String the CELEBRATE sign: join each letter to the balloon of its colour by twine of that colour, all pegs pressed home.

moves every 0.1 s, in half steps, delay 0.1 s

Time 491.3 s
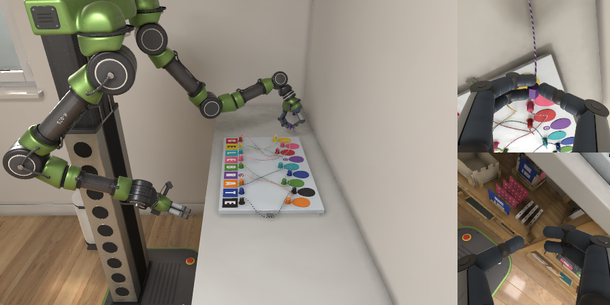C529 R454705498575564518555455429025t500479630i512521631m488521630e349617462 L571667616504600495584494446007t500514629i512495631m488487630e475634603

L497382598500512480500
L497388606502512478500
L496392610502512478500
L498396614502512478500
L498396616502510478500
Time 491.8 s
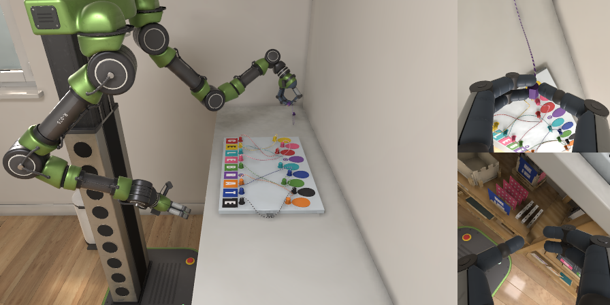C529 R454705498575564518555455429025t500478630i512521631m488521630e349617462 L572647633517598495578484440007t500514629i512495631m488487630e478629612

L498398616502510478500
L496398616504510478500
L496398614504510478500
L496396612504510476500
L494392610504510476500
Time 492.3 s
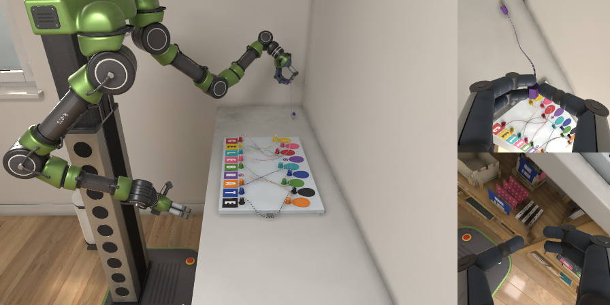C529 R454705498575564518555455429025t500479630i512521631m488521630e349617462 L572627656531595495571474434007t500514629i512495631m488487630e481619626

L493388606504508474500
L491382598504510474500
L490374585504512472500
L487368557503516470500
L484364519503518468500
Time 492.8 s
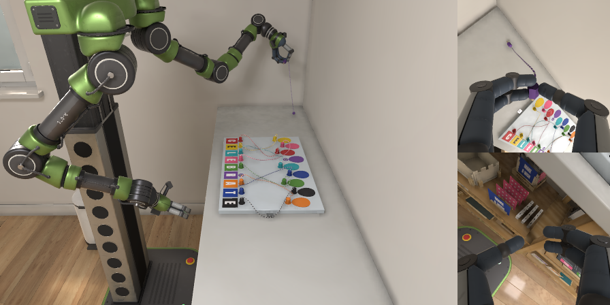C529 R454705498575564518555455429025t500479630i512521631m488521630e349617462 L572603678547588494559463428007t500514629i512495631m488487630e482603643

L483374470501522468500
L481392424501526470500
L480420388498528472500
L480446364498528476500m500503499
L481466352498528480500t500496498i500504498
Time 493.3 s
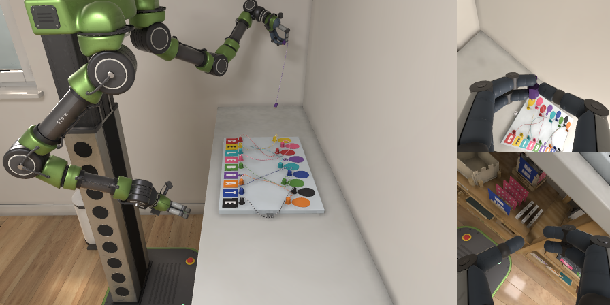C529 R454705498575564518555455429025t500479630i512521631m488521630e349617462 L569581669563577486539454420007t500514629i512495631m488487630e481604643

L479480348498526482500
L479488348498526482500
L477496345497526484500
L481496370497522486500
L485498414
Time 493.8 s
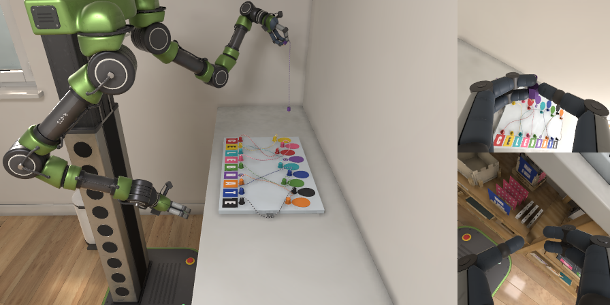C529 R454705498575564518555455429025t500478630i512521631m488521630e349617462 L566578640568568474519449416006t500514629i512495631m488487630e481615632

L492498457
Lt500497499i500503498m500502499
L496500496
hold
hold
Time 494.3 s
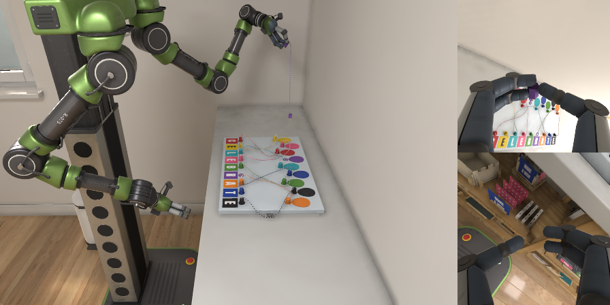C529 R454705498575564518555455429025t500479630i512521631m488521630e349617462 L565578632569566470514448416007t500514629i512495631m488487630e481617630

hold
L492498453499508494500
L486500406499514490500
L482500366497520486500
L479500350497522484500
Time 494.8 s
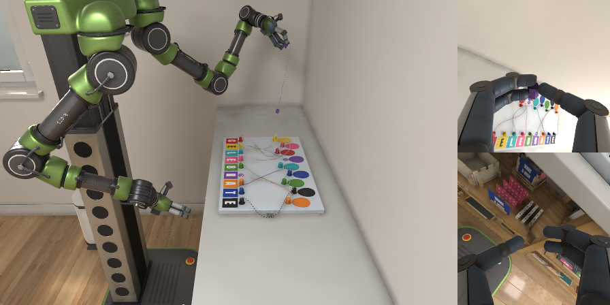C529 R454705498575564518555455429025t500479630i512521631m488521630e349617462 L564578627569565468510447416007t500514629i512495631m488487630e481619628

L477500347498522482500
L477502347498524482500
L477502347498524482500
L477500347497524484500
L477500347495524484500
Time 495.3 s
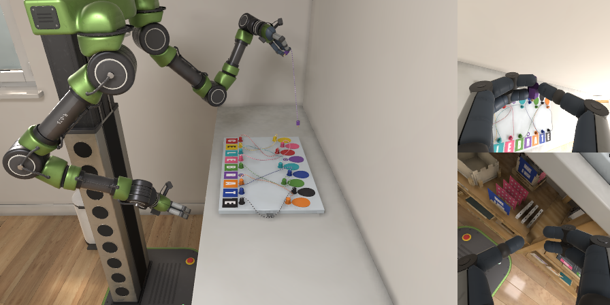C529 R454705498575564518555455429025t500479630i512521631m488521630e349617462 L560578595571555456490446416007t500514630i512494631m488487630e479629611

L477500347495524484500
L477500347495522484500
L477500349498522482500
L479500350498522482500
L479500350496524482500
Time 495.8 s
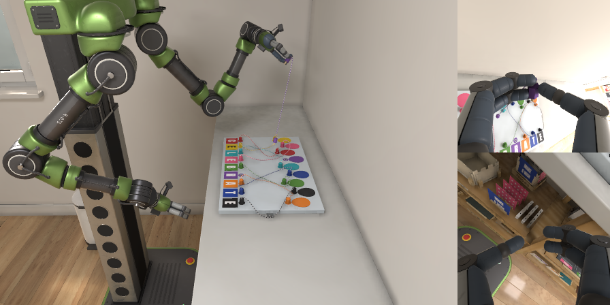C529 R454705498575564518555455429025t500479630i512521631m488521630e349617462 L556578565569546444471447420007t500514630i512494631m488487630e477634597

L479500350495524484500
L479500350495522484500
L477500349495522484500
L477500349495522484500
L477500349497522484500
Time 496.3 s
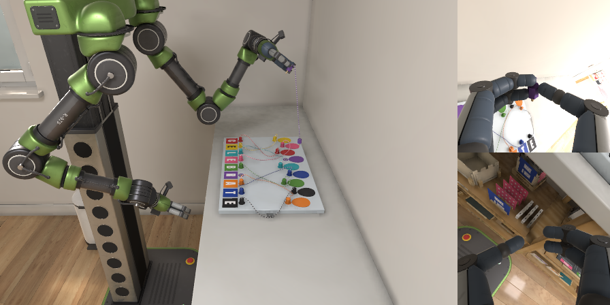C529 R454705498575564518555455429025t500479630i512521631m488521630e349617462 L553578535565537433454449427007t500514630i512494631m488487630e474636584

L479500350498522482500
L479500350498520482500
L479500350495520484500
L479500350495520484500
L479500350495520484500i500504498m500503499
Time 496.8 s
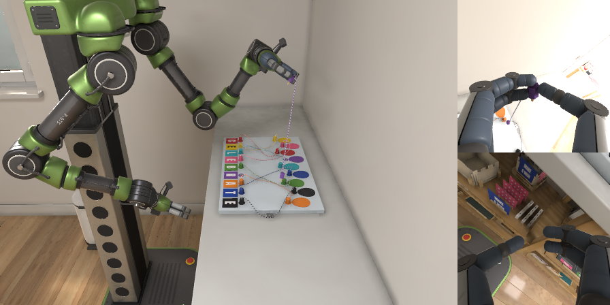C529 R454705498575564518555455429025t500479630i512521631m488521630e349617462 L550578508559530425440454435007t500514630i512494631m488487630e473636574

L479500350495520484500m500502499
L479500350495518484500m500503499
L479500350497518484500t500497498
L479500350498516482500t500496498
L477498349498516482500
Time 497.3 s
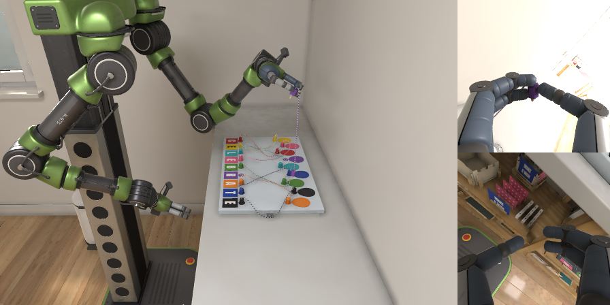C529 R454705497575564518555455429025t500479630i512521631m488521630e349617462 L546579479552522417428459444007t500514630i512494631m488487631e474633561

L479500352497516484500t500496498
L480500360497516486500
L481498372497514486500
L481498392497512488500
L484498412499508490500
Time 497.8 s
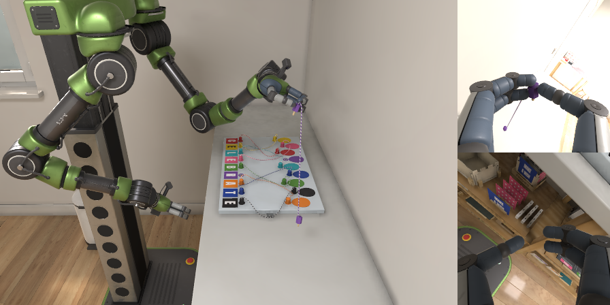C529 R454705497575564518555456429025t500479630i512521631m488521630e349617462 L542579447544515411417468454006t500514629i512494631m488487631e476625546

L487498445
L492498471t500497499m500502499
hold
hold
hold
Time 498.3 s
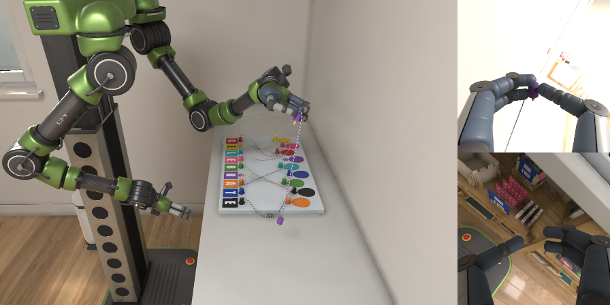C529 R454705497575564518555456429025t500479630i512521631m488521630e349617462 L541579438542513410415471456006t500514629i512495631m488487631e476622542

hold
hold
L498496504
L497496506
hold
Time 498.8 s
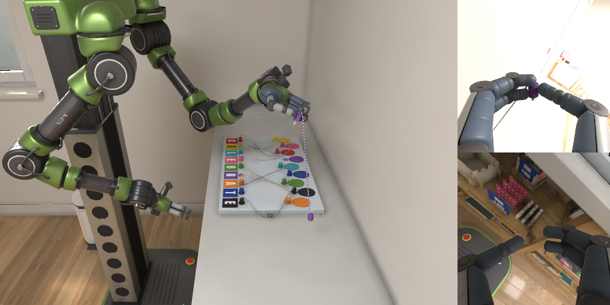C529 R454705497575564518555456429025t500479630i512521631m488521630e349617462 L541579437542513410415471456006t500514629i512495631m488487631e476622542

hold
hold
hold
hold
hold
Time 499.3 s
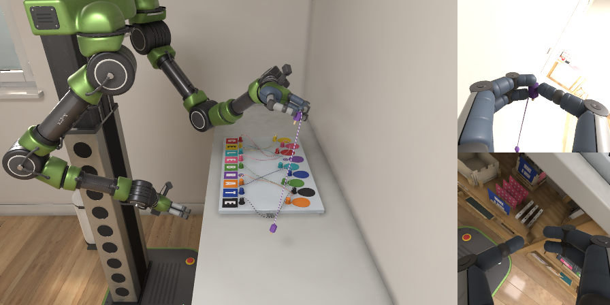C529 R454705497575564518555456429025t500479630i512521631m488521630e349617462 L541579438542513410415471456006t500514629i512495631m488487631e476622542

hold
hold
L495524506502500498500
L495554510504500496500
L490590521507500495500
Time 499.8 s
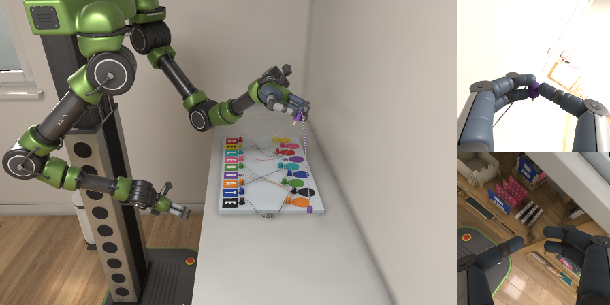C529 R454705497575564518555456429025t500479630i512521631m488521630e349617462 L541580438542513410415471456006t500514629i512495631m488487631e475624543

L485610539508500495500
L476610564509500493500
L468600590509502491500
L462582611509502491500
L459566625509502491500
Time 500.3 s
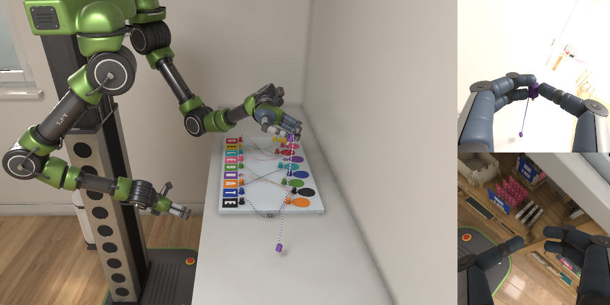C529 R454705497575564518555456429025t500479630i512521631m488521630e349617462 L537600448543516411414478455006t500514629i512495631m488487631e466635554

L454552631507502491500m500503499
L454546634507502491500t500497498i500503498
L454546634507502491500t500497499i500503499m500503499
L454548634509502491500t500497502i500502501m500504501
L454554632509502491500i500498501m500504501
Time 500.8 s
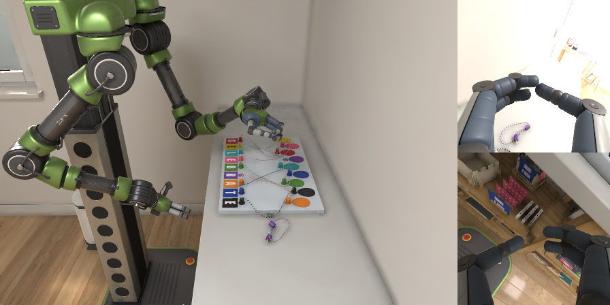C529 R454705498575564518555456429025t500479630i512521631m488521630e349617462 L529611473543518411412485455000t500510627i512499629m488490630e453645569

L455560629509500493500t500497502i500497501m500504501
L457568625509500493500t500499500i500498500m500501500
L465558599508500495500t500498498i500501499m500501499
Lt500497497i500503498m500502498
L490516527
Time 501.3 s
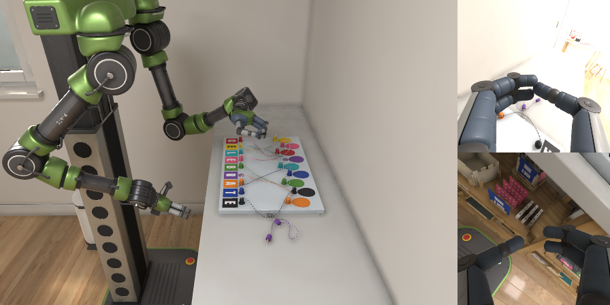C529 R454705498575564518555455429025t500479630i512521631m488521630e349617462 L521623496543521412411492454000t500507629i512497630m488494630e439650580

hold
Lt500500501i500501500m500500501
Li500501500
R500498500 L500500504i500501500
R506482499502506504500 L506500519500496500500i500500499
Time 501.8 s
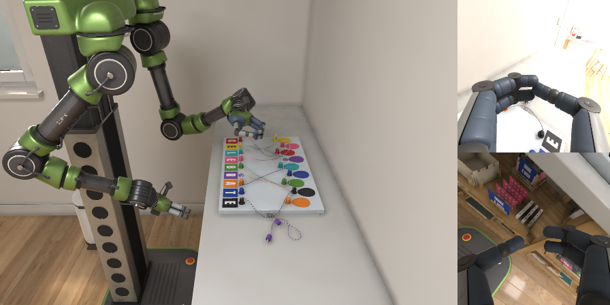C529 R454705497575564518555455429025t500479630i512521631m488521630e349617462 L520624498543522413411493454000t500507629i512497630m488495630e438650580

R514464497505514508500e495496506 L516500542500490500500t500496497i500503498m500502498
R525440494511526515500e495496516 L530500569500482500500t500486488i500511492m500511492
R533422491514534521500 L540500590500476500500t500481483i500516489m500515489
R543414490516540523500 L545500604500472500500t500487489i500512492m500510493
R549414488518540526500 L548502611500470500500t500493496i500507496m500506497
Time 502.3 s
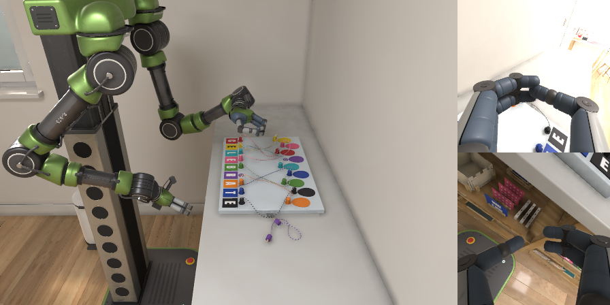C529 R457698497572568513550462422025t500478630i512521631m488521630e348617464 L524624507549522416415493448000t500502624i512500628m488498627e436650582

R559420487518542524500 L548504613500470500500t500498499i500502499m500501500
R566426484518542524500 L548502611500470500500t500502501i500499500m500499501
R574436482518542524500 L545502604500470498500t500505502i500497501m500496502
R578444481518542526500 L540502594500472500500t500505502i500497501m500496502
R584450477518542526500 L533502579500478500500t500504502i500497502
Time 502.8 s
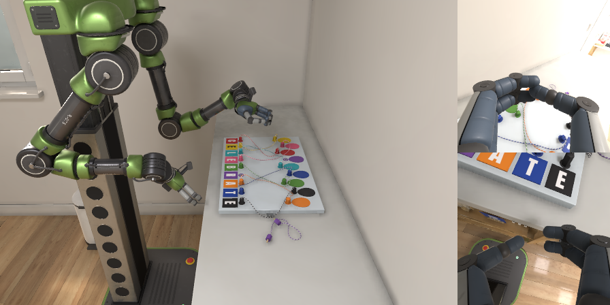C529 R469681493561579502528481406025t500479630i512521631m488521630e356627474 L535624530566522428428493431000t500504626i512498629m488496629e433651585

R589452474518542526500 L525500562500482500500
R591454470516542523500 L517500540
R591454466516544523500 L508500521t500492494i500506495m500507496
R592456462514544523500 Lt500482485i500515489m500515490
R590458458514544523500 Lt500478478i500520484m500520485
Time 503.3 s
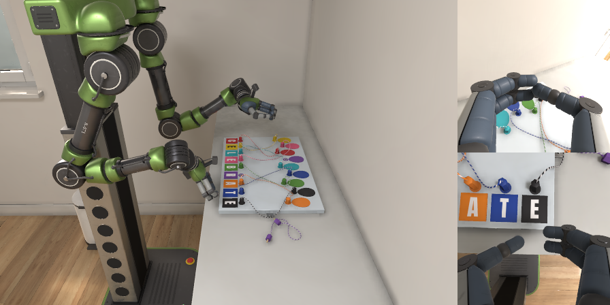C529 R487673488546589497502495400025t500479630i512521631m488521630e380642478 L539625540573522435435493425000t500504625i512498629m488496629e432651586

R590462456514544523500 Lt500484485i500515488m500515489
R590466456514546523500 Lt500489491i500510493m500509494
R590470456514546523500 Lt500493494i500507496m500506497
R590476456514546523500 Lt500496497i500504498m500503499
R590486456512544523500 Lt500499499i500501500m500500501
